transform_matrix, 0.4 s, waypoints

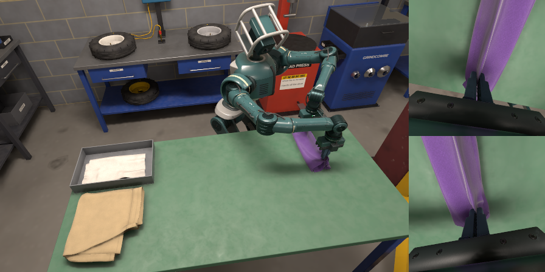R 561 -193 880, 0 1 -100, 66 75 1, 3. L 411 -56 882, 0 0 -100, -67 -74 0, 4. Base. Camera 678 -1176 1823, -49 54 -69, 77 64 -5
right matrix: -0.748 0.664 -0.001 0.561 0.664 0.748 0.010 -0.193 0.007 0.007 -1.000 0.880; gripper: 0.003
left matrix: 0.743 -0.670 0.003 0.411 -0.670 -0.743 0.000 -0.056 0.003 -0.002 -1.000 0.882; gripper: 0.004
base: 0.000 0.000 0.000

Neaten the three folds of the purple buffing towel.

right matrix: -0.748 0.664 0.000 0.560 0.664 0.748 0.010 -0.194 0.006 0.007 -1.000 0.885; gripper: 0.000
left matrix: 0.743 -0.670 0.003 0.411 -0.670 -0.743 0.000 -0.058 0.002 -0.002 -1.000 0.886; gripper: 0.000
